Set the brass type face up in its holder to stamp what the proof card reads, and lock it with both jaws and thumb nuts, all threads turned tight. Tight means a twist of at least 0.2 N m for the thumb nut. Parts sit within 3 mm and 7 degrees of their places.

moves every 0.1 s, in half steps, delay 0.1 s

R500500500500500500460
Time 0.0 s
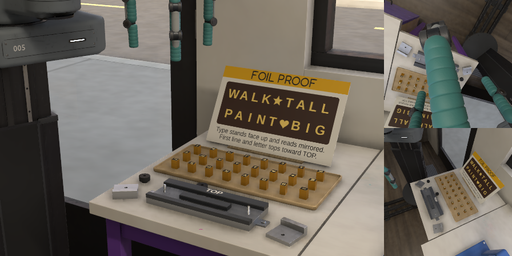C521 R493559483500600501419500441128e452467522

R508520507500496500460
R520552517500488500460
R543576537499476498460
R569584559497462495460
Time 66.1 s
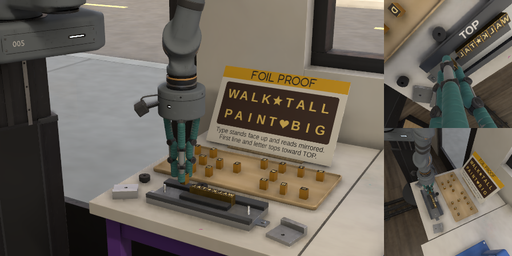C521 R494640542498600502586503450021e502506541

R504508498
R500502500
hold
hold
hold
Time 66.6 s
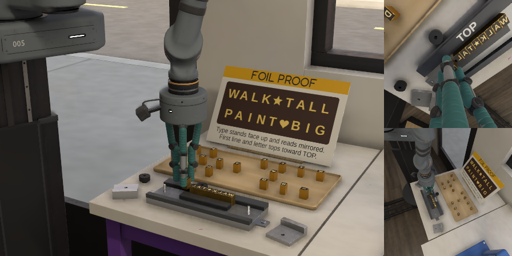C521 R494641542498600501586502449021e503508540

R502504499498502501500
R501508497
R504510498
R505510497
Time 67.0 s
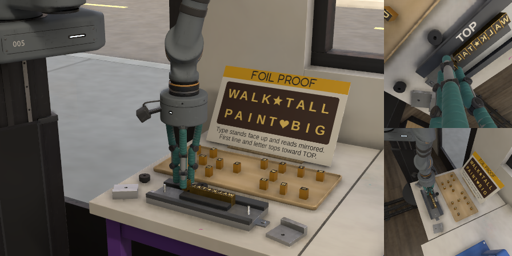C521 R494643541498600501586502448021e503509540

R504510498
R501508497
R501506497
hold
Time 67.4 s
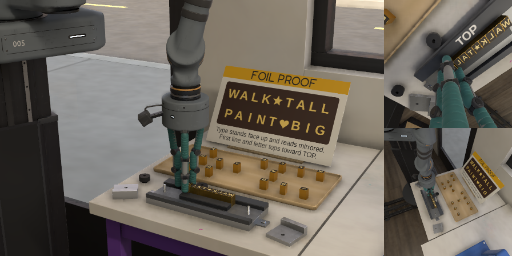C521 R495645541498600501586502449021e503511540

hold
R499500498500502500510
R499500498500502500506
hold
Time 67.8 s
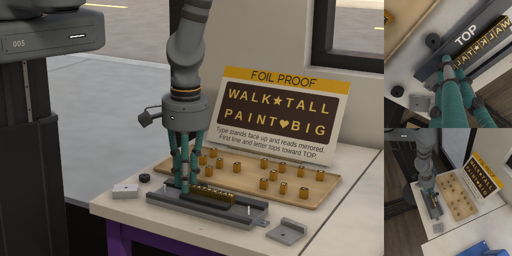C521 R495645541498600501585502448024e504512540

hold
R501500502
hold
hold
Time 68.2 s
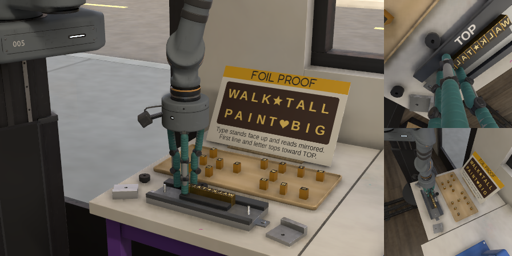C521 R495645541498600501585502448027e504512539

R500498500
R500486500
R500474500500500500503
R500474504
R502482513499500498500
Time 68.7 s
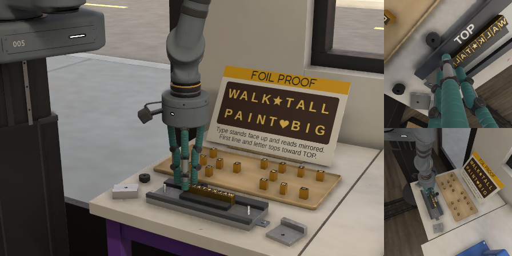C521 R495642541498600501585502448027e503509540

R511492537
R518498564500502500500
R526500594500504500500
R530500615499506498500
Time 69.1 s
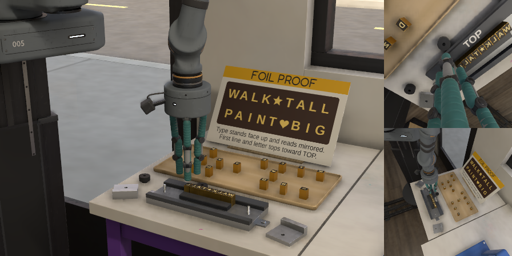C521 R497639549499600501585501447030e503506548

R532500624499508498500
R533500626499506498500
R534500624500506500500
R533500620502506499500
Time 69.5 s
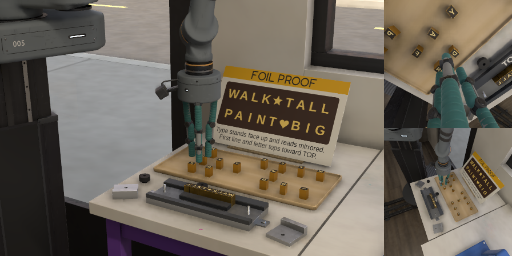C521 R504640575500600499582500443030e504506576

R527506600502506499500
R521510574
R514512542
R509510518
